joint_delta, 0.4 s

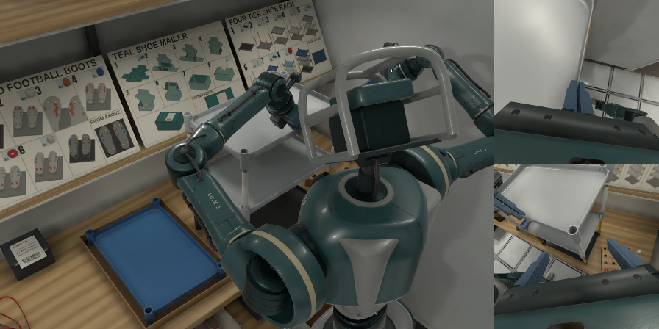R joints 99 110 -69 110 123 -77 -30, 349 -454 480, 61 42 -67, 57 -82 0, 110. L joints 101 -5 -78 78 101 -70 -6, 398 -222 442, 2 -55 -83, -100 1 -3, 3. Torso joints 506. Base. Camera -310 601 1127, 60 -53 -60, -67 -74 -1

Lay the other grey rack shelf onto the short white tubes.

R500500500501500500500500 L476510480530471525511497 B500500500
